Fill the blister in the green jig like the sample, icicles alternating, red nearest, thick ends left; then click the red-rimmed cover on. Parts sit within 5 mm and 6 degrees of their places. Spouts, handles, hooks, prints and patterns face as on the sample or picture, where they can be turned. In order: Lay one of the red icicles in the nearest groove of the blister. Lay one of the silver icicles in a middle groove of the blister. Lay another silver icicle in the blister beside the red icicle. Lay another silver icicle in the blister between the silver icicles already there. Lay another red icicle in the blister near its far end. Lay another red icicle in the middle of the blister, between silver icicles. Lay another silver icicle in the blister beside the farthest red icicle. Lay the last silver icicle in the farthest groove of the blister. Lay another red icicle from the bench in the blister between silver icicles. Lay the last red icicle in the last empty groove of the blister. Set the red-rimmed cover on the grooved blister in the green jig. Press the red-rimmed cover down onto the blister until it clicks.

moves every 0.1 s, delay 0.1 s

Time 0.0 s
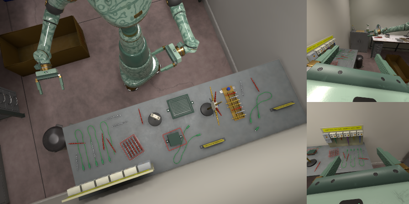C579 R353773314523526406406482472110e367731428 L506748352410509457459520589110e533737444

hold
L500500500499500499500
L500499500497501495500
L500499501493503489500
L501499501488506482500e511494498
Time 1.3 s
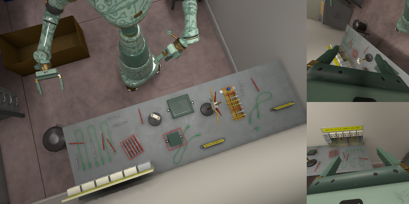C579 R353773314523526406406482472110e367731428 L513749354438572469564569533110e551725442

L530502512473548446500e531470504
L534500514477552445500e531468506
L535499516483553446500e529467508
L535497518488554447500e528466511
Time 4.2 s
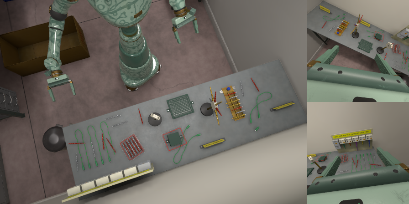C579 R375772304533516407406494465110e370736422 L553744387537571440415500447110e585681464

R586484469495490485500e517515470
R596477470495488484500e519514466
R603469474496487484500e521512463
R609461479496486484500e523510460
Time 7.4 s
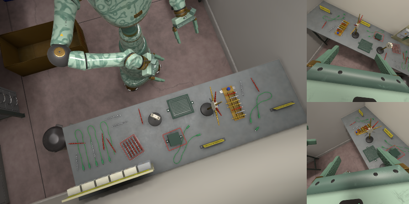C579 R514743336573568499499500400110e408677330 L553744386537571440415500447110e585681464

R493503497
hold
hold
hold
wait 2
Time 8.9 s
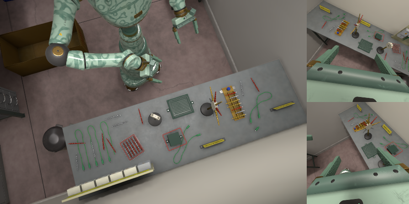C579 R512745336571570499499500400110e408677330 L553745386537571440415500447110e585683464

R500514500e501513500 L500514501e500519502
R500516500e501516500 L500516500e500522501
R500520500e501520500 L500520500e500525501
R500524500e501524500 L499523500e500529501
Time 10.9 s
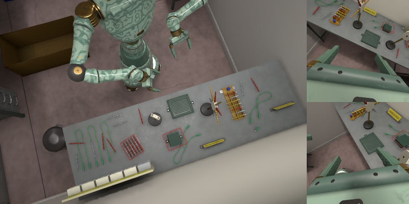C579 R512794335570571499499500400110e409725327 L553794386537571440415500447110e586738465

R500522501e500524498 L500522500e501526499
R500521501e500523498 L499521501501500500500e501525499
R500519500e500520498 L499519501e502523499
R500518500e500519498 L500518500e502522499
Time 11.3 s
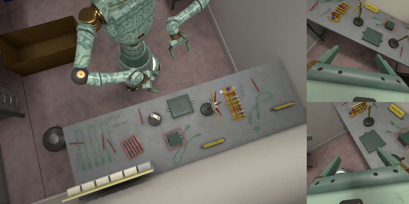C579 R513802336570571499499500400110e409734326 L553802387537571441415500447110e587749465

R499518500e500520498 L501518500e502522499
R499520500e500522497 L500521500e502524499
R500520500e500521497 L500520500e502524498
R500520501e500522497 L499520500e502525498
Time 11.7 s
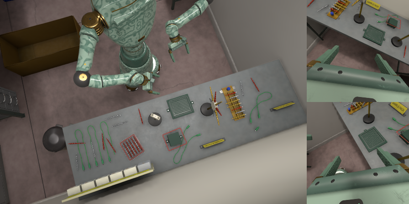C579 R512811335570571499499500400110e409743325 L553811386537571441415500447110e588759464

R500520500e500522497 L500519500e502525499
R500520500e500522497 L500520501e502525499
R500520500e500522497 L500521501e502526499
R500520501e500523497 L500521500e502526498
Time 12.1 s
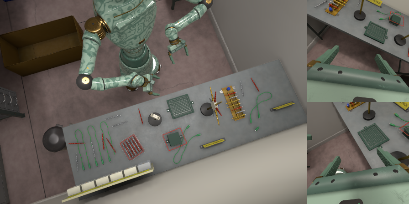C579 R513819335570571499499500400110e409752324 L553819387537571441415500447110e589769464

R500520500e500522497 L499520500e502526498
R500519500e499521497 L499518500e502525498
R500518501e499521497 L500518500e502524498
R499518501e499521496 L500518501e503525498
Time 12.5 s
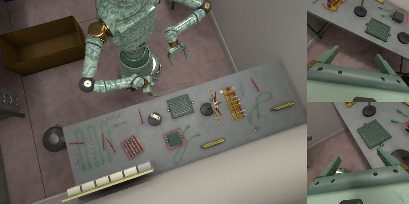C579 R513826335570571499499500400110e409759323 L553826386537571440415500447110e589777463

R499518500e499521496 L500518501e503527498
R500515500e499521496 L500516500e503527497
R500511500e499517497 L500512500e502522498
R500508501e499512498 L500508501e501517499
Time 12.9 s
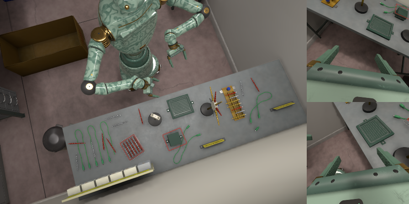C579 R512834335570571499499500400110e408768321 L553834386537571441415500447110e590788462

R500504501500500499500e500506499 L499504501e500511501
hold
L500500500499500499500
hold
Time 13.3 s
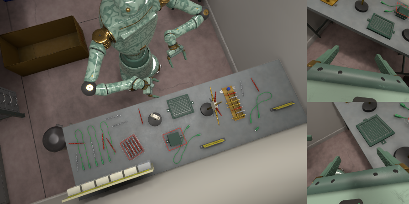C579 R513835335571571499499500400110e408771321 L553835386537571440415500447110e591793462

L500501500500500500500
hold
L500501500500500500460
L501503499500499500460
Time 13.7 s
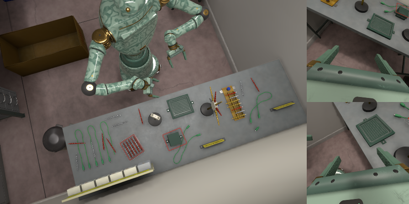C579 R512835335571571499499500400110e408771321 L553835386537571440415500447095e591793462

L502508497500498500460
L504515493501497501476
L505520491501496501500
L506522490501495501500
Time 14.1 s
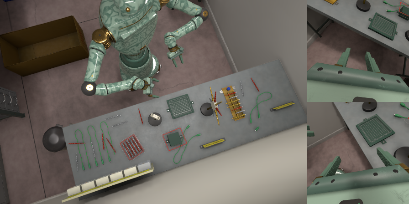C579 R512835335571571499499500400110e408771321 L554841384539572442417500444046e589796460

L506520491501495501500
L504515493
L502509496500498500500
hold
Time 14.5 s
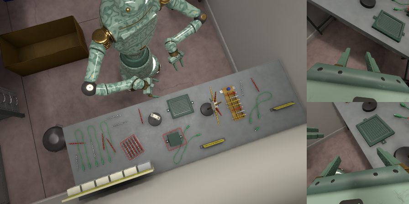C579 R513835335571571499499500400110e408771321 L556847381542572445420500440046e588798458

L500501500
hold
hold
B500499499
B503493494
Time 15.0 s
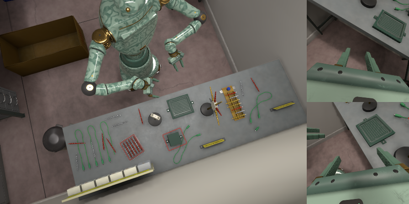C579 R513835335571571499499500400110e408771321 L556848380542572445421500439046e587799458

B507482487
B510470478
B513459470
B516451463
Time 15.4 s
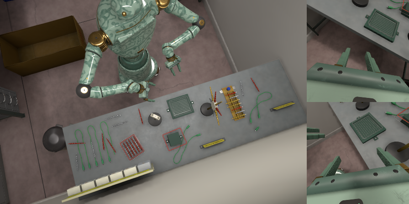C579 R499835323570571495493500400110e394771314 L546848365539572443417500444046e581799441

B519444458
B520439455
B520436453
B520436453
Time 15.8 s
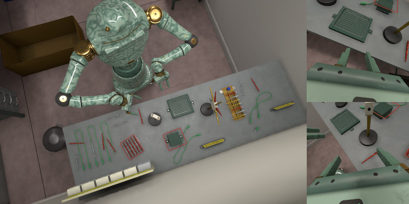C579 R468835297569571486480500402110e363771302 L520848333531573439411500455046e564799403

B520437454
B519441457
B517449462
B514458468
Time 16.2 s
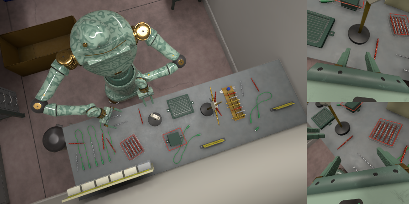C579 R434836275567571477468500405110e330771294 L489848304523573435406500466046e543799369

B511467475
B508477483
B504489492
hold
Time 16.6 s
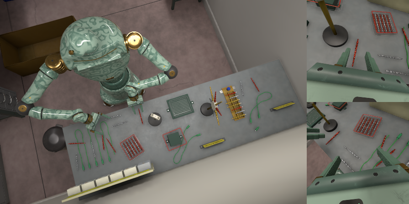C579 R418835268566570474463500407110e316771292 L475848294520573434404500472046e533799355

hold
hold
hold
L500504498500500500482
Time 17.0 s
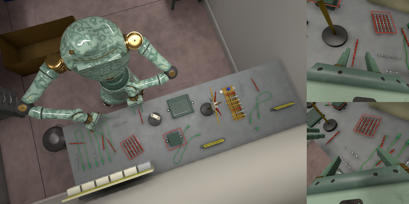C579 R419835268566571474463500407110e316771292 L476848294520572434404500472046e533799356

L502509497
L504517494501500500500
L505524491502501500500
L505528489
